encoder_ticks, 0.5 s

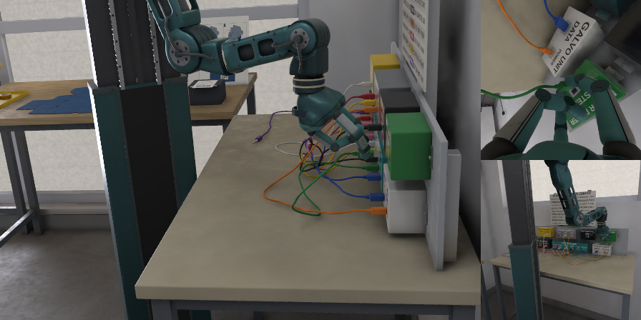R joints -39 15 89 -4 -103 -24, 431 316 161, 34 54 -77, 32 71 63, 24, tips 0 30 106, 14 8 150, -13 7 150. Torso joints 843. Base. Camera 1416 -243 554, -90 29 -33, 33 94 -7
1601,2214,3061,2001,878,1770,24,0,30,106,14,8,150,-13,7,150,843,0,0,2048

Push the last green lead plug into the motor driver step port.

1611,2236,3043,2000,866,1762,9,0,30,106,-4,-3,139,4,-2,139,843,0,0,2048
